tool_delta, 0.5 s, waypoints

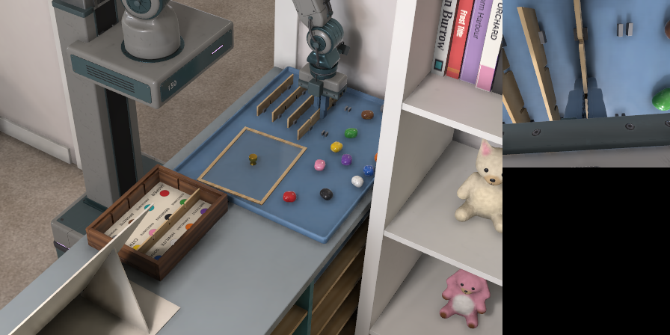R 174 1272 1688, 1 100 0, 84 -1 -55, 3. Base. Camera 1291, 0 65 76, 100 0 0

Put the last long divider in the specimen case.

R487497447500500500497 B500500500
